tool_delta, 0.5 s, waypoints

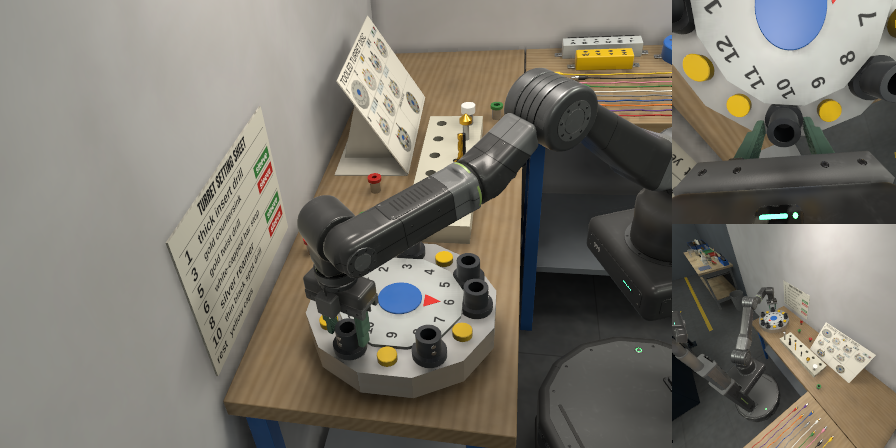R -85 783 739, 0 100 0, 82 0 -58, 52. Base. Camera 895, -8 60 80, 99 13 0

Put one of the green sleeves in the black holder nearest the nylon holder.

R500499493500500500501 B500500500
